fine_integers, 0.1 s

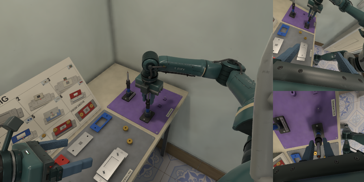R 450 -366 121, -1 0 -100, -100 -1 1, 26. L 445 31 282, -27 -79 -55, -94 11 31, 110. Base. Camera 196 122 693, 40 -61 -69, -84 -54 0
44994,-36604,12072,22254,-22103,-68,2642,44479,3098,28238,15908,-15170,4893,11000,0,0,0

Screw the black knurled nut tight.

45011,-36603,12088,26649,-16526,-49,2642,44472,3099,28243,15907,-15170,4894,11000,-3,0,0
